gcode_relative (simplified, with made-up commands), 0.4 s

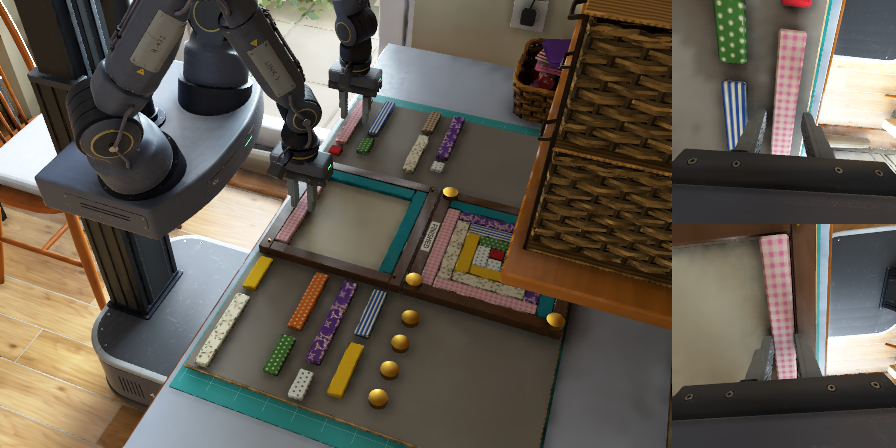R 348 -42 786, 0 -1 -100, -100 0 0, 24. L 335 283 773, 0 0 -100, -100 -1 0, 40. Camera 785 -948 1716, -27 66 -70, 93 37 -1

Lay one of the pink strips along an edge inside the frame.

T1 G91 G1 X-3.0 Y-0.3 Z-0.4 A0.4 B0.0 C0.0 S0.5
T2 G91 G1 X-0.1 Y0.4 Z-0.8 A0.0 B0.0 C-0.2 S40.5
